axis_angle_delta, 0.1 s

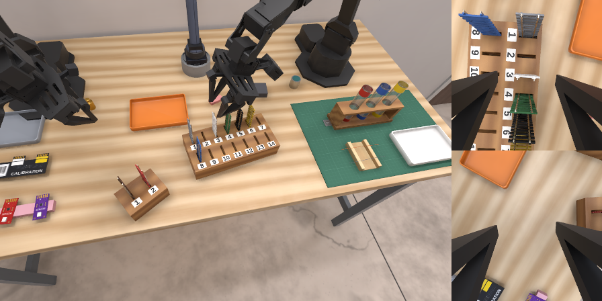R 326 -267 189, -16 27 -95, 85 53 0, 50. L 318 13 152, 7 -35 -93, -98 -18 0, 50. Camera 699 -71 588, -50 15 -85, 20 98 6

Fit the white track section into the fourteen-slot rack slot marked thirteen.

left position: 0.0 0.0 -0.5; rotation: -0.09 -0.57 -0.81 0.4
